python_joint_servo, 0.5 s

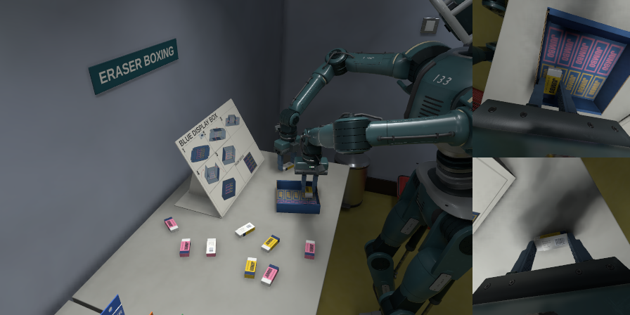R joints 88 38 -124 84 92 -54 -89, 488 -241 18, 0 1 -100, -71 -70 -1, 61. L joints 83 -1 -116 79 88 -63 -7, 412 -56 32, 0 0 -100, 100 2 0, 25. Torso joints 486. Base. Camera 539 937 728, 12 -86 -50, -99 -12 -3
right.servo_j([1.528, 0.664, -2.161, 1.470, 1.610, -0.945, -1.545])
right.gripper.move(0.061)
left.servo_j([1.453, -0.018, -2.028, 1.380, 1.536, -1.106, -0.117])
left.gripper.move(0.025)
torso.move(0.486)
base.move(0.000, 0.000, 0.000)

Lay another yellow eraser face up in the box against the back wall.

right.servo_j([1.539, 0.671, -2.159, 1.483, 1.610, -0.952, -1.541])
right.gripper.move(0.057)
left.servo_j([1.444, -0.022, -2.030, 1.372, 1.530, -1.103, -0.117])
left.gripper.move(0.040)
